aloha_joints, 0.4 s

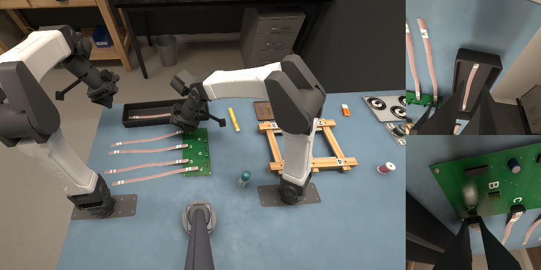R joints 47 22 101 35 71 -40, 320 28 29, 0 49 -87, -100 -2 0, 17. L joints -4 12 91 75 69 -90, 398 306 119, 6 -36 -93, 100 7 4, 27. Camera -91 -5 632, 54 -4 -84, -7 -100 0
[-0.078, 0.213, 1.580, 1.314, 1.204, -1.578, 0.36, 0.829, 0.384, 1.756, 0.616, 1.233, -0.695, 0.22]

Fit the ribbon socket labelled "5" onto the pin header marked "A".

[-0.078, 0.213, 1.580, 1.314, 1.204, -1.578, 0.36, 0.829, 0.379, 1.794, 0.568, 1.233, -0.695, 0.09]
